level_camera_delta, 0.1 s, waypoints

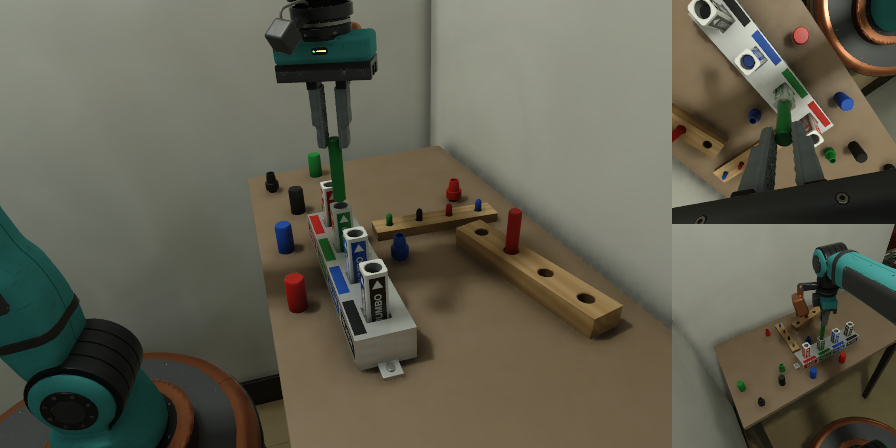R -21 197 566, 0 100 0, -97 0 23, 16. Camera 402, -4 49 87, 100 9 0

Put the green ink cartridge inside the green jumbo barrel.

R500509499500502500498
